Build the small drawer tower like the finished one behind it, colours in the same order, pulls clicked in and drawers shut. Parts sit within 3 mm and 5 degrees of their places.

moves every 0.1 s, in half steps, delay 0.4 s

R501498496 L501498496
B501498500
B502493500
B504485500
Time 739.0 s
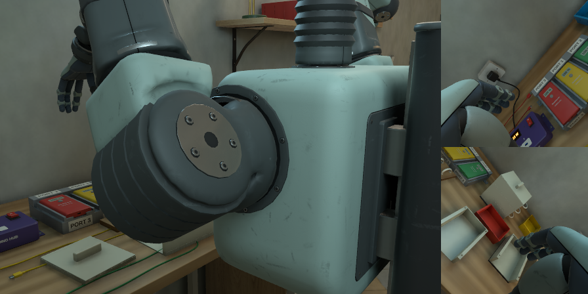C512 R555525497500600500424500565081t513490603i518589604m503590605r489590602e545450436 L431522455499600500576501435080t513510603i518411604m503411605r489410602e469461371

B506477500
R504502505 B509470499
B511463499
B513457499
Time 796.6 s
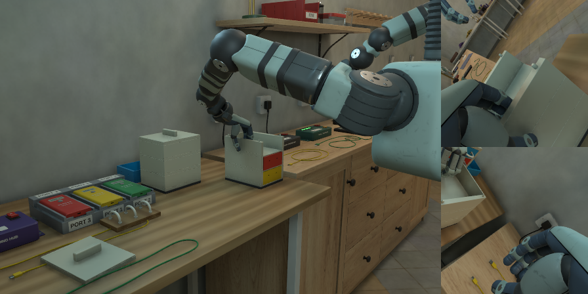C512 R580538579487599509417484553020t513523604i518555605m503555605r490555602e667461542 L517565552509599508418511444021t513478604i518444605m504444605r490444602e507494471

L502438499
L502438499
L501458498
L501480498
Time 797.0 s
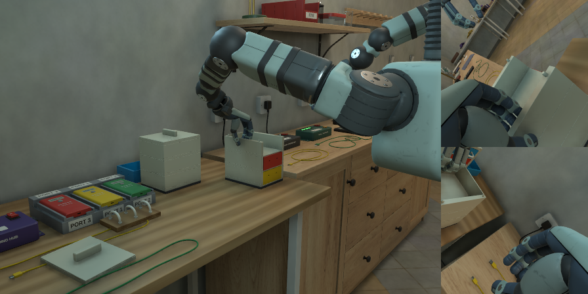C512 R580538579487599509417484553020t513523604i518555605m503555605r490555602e667461542 L517559552509599508418512444021t513478604i518444605m503444605r490444602e506492470

hold
hold
hold
B502505497
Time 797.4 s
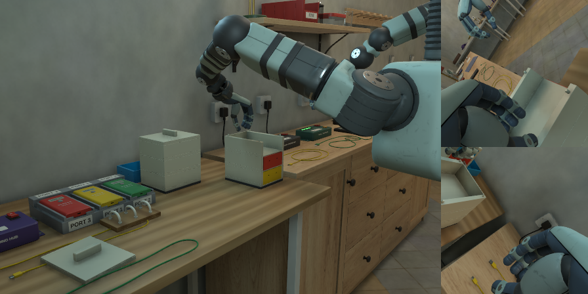C512 R580538579487599509417484553020t513523604i518555605m503555605r490555602e667461542 L517549552509599508418511444021t513478604i518444605m503444605r490444602e508487469

B506515490
B511528481
B517539474
B521549468
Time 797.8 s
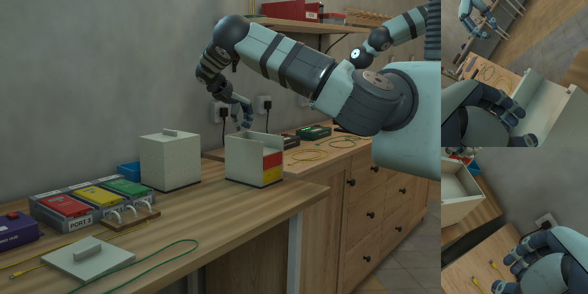C512 R580538579487599509417484553020t513523604i518555605m503555605r490555602e667461542 L517549552509599508418511444021t513478604i518444605m503444605r490444602e508487469

B524556463
B526559460
B527560460
B525557461
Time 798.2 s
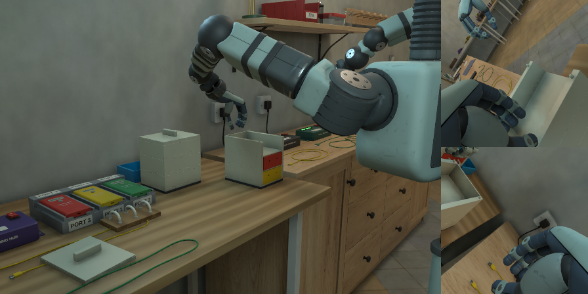C512 R575538578487599510420484558020t513523604i518555605m503555605r490555602e661461538 L510548556509599507415511449021t513478604i518444605m503444605r490444602e499487472

B523553464
B520546469
B516537476
B510525483
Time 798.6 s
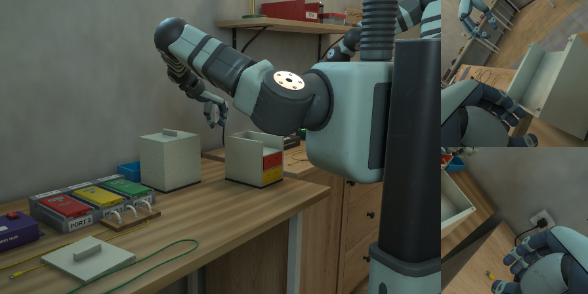C512 R562538579489599511427484567020t513523604i518555605m503555605r490555602e644461529 L495549563510599506409512459021t513478604i518444605m503444605r490444602e476487481

B505512491
hold
hold
hold
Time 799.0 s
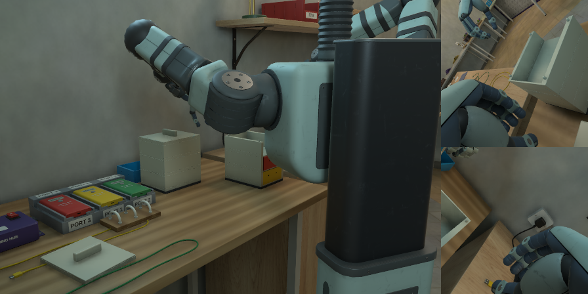C512 R553538580490599512433484573020t513523604i518555605m503555605r490555602e630461523 L485549570511599505406512467021t513478604i518444605m503444605r490444602e458487491

hold
hold
hold
hold
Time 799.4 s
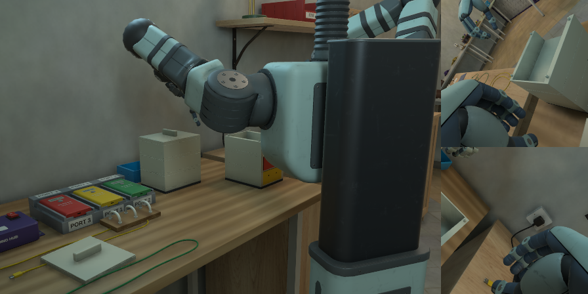C512 R555538580490599512434484573020t513523604i518555605m503555605r490555602e629461522 L486548571510599505406511468021t513478604i518444605m503444605r490444602e455487492

hold
L491492496501498502500t500503500i500497500m500497500r500497500
L474486495501496502500
L450474491501492504500
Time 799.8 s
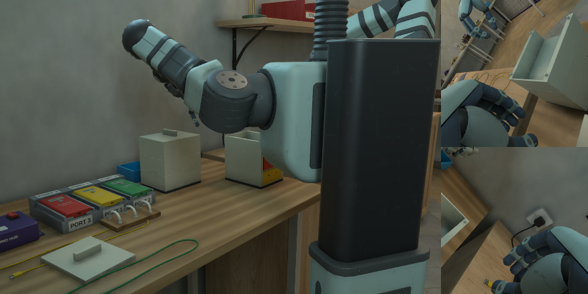C512 R553538580490599512434484573020t513523604i518555605m503555605r490555602e628461522 L485549571511599505406512468021t513478604i518444605m503444605r490444602e455487493

L430466486504488505500
L417456484504486507500
L410458483505486509500
L411470485503486510500
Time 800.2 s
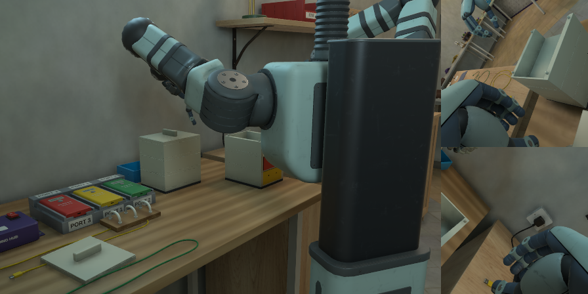C512 R554538580490599512434484573020t513523604i518555605m503555605r490555602e628461522 L482547571509599505407511466026t513480604i518442605m503441605r490441602e455486492

L415488486502486508500
L420512489502488508500
L424534488502488508500
L430556488502488506500
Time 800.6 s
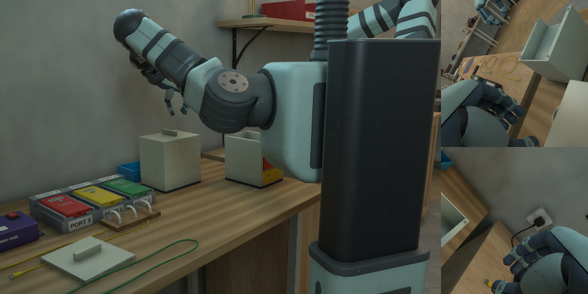C512 R554538580490599512434484573020t513523604i518555605m503555605r490555602e628461522 L464539568503600509410507457026t513480604i518441605m503441605r490441602e452482485

L432570488502488506500
L435580489502488506500
L435580489502490508500
L435580489502490506500
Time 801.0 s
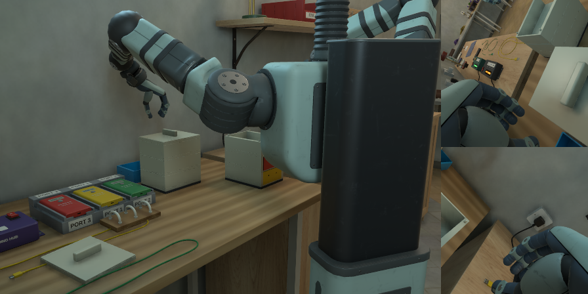C512 R554538580490599512434484573020t513523604i518555605m503555605r490555602e628461522 L447543566497599510414503449026t513480604i518441605m503441605r490441602e450483483

L439578490502490506500
L452576491502490506500
L469570494
L486554495
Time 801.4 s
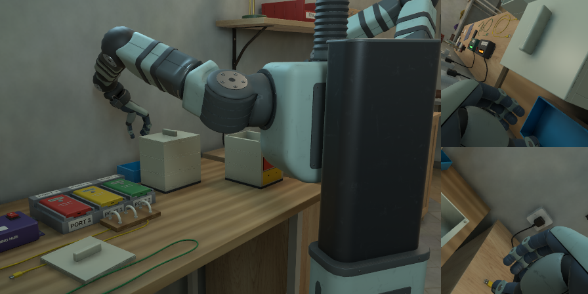C512 R554538580490599512434484573020t513523604i518555605m503555605r490555602e628461522 L433559564492599511418500443026t513480604i518441605m503441605r490441602e445492483

L497536497
L503516497
hold
hold
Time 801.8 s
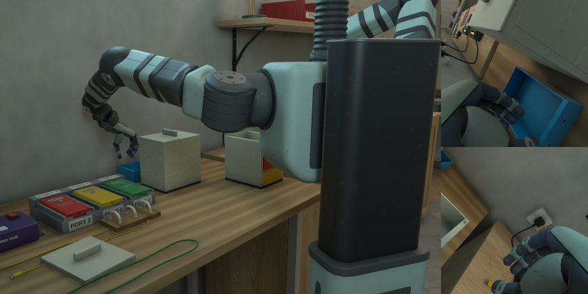C512 R553538580490599512434484573020t513523604i518555605m503555605r490555602e628461522 L423575562489599511421498438026t513480604i518441605m503441605r490441602e443502485

hold
L502498499500498500500
hold
L503502497t500497500i500502500m500503500r500503500
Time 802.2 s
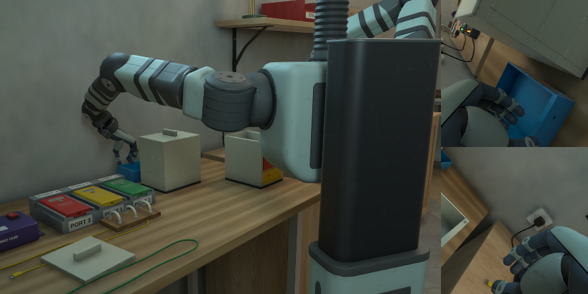C512 R554538580490599512434484573020t513523604i518555605m503555605r490555602e628461522 L423578562489599511421498438026t513480604i518441605m503441605r490441602e443506486

L503508497501500502500m500501500
L503520497t500500501i500501500r500501500
L502532499t500501500i500501500m500501500r500501500
L502538499t500496499i500503499m500502499
L501538498t500498500i500501500m500501500
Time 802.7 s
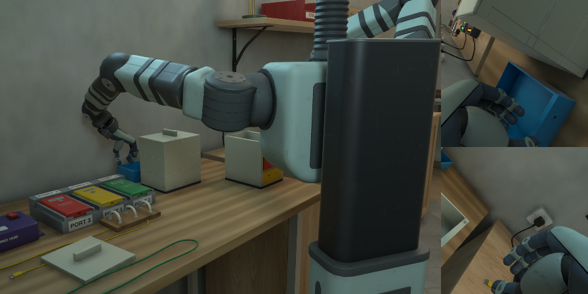C512 R554538580490599512434484573020t513523604i518555605m503555605r490555602e628461522 L423578563489599511422498438026t513480604i518442605m503441605r490441602e443506486

L503530497t500497500i500501500
L503520497t500494499i500503500m500501500
L501510498t500501500i500499500m500501500
hold
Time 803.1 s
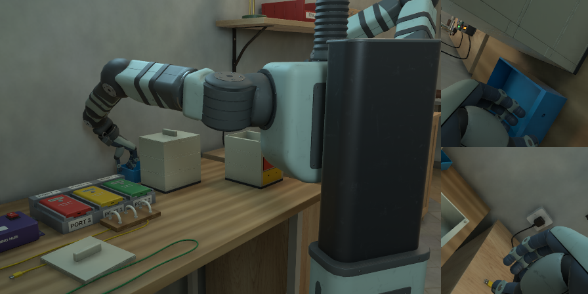C512 R554538580490599512434484573020t513523604i518555605m503555605r490555602e628461522 L423585563488599511422498438022t513478604i518444605m503443605r490443602e443510487

hold
hold
Lt500497500i500503500m500503500r500504500
Lt500496500i500504500m500505500r500505500
